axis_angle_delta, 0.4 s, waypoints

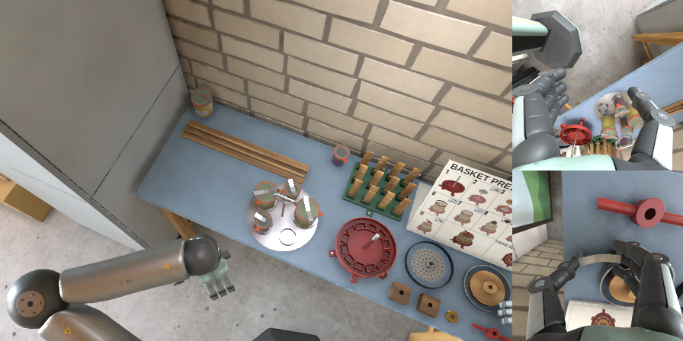R 392 -622 31, -1 0 -100, 1 100 0, 58, tips 0 -35 144, 23 29 146, 0 41 147, -23 31 146. L 352 288 244, -1 0 -100, 83 55 -1, 94, tips 0 57 145, 23 -54 147, 0 -55 147, -23 -54 147. Base. Camera 199 138 1291, 40 7 -91, 15 -99 -1

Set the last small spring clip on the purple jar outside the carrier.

right position: 1.0 1.9 4.2; rotation: -0.83 0.55 0.00 0.1; gripper: 4.4; thumb: 0.0 0.2 0.0; index: 0.0 0.3 0.0; middle: 0.0 -0.8 0.0; ring: 0.0 0.1 0.1
left position: 0.0 0.0 0.0; gripper: 9.4; thumb: 0.0 0.1 0.0; index: 0.0 0.0 0.0; middle: 0.0 0.0 0.0; ring: 0.0 0.0 0.0
base: 0.0 0.0 0.0
